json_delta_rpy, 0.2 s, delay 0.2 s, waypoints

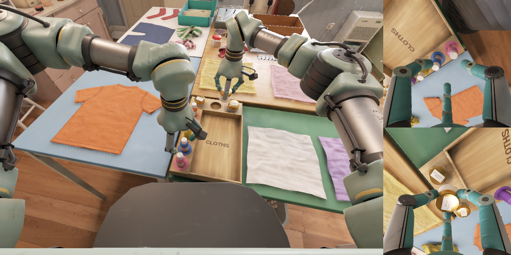R 635 -141 111, 0 0 -100, -27 96 0, 42, tips 0 -28 146, 25 15 146, -25 15 146. L 381 41 139, 0 0 -100, -95 30 1, 62, tips 0 39 146, 34 -20 147, -34 -20 147. Base. Head 0 52. Camera 103 2 553, 62 0 -79, 0 -100 0

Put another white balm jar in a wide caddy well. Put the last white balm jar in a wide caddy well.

{"right": {"position": {"x": -0.1, "y": -1.0, "z": 0.3}, "rotation": {"roll": 0.1, "pitch": -0.1, "yaw": 0.0}, "grip": 0.20, "thumb": {"thumb_x": 0.0, "thumb_y": 12.8, "thumb_z": -4.6}, "index": {"index_x": -15.8, "index_y": -9.9, "index_z": -6.9}, "middle": {"middle_x": 15.6, "middle_y": -8.7, "middle_z": -6.0}}, "left": {"position": {"x": -0.2, "y": -0.8, "z": 0.1}, "rotation": {"roll": 0.1, "pitch": -0.5, "yaw": 0.4}, "thumb": {"thumb_x": 0.0, "thumb_y": 0.5, "thumb_z": 0.0}, "index": {"index_x": 0.3, "index_y": -0.3, "index_z": -0.1}, "middle": {"middle_x": -0.2, "middle_y": 0.0, "middle_z": -0.1}}, "base": {"forward": 0.0, "left": 1.1, "turn_left": 2.7}}
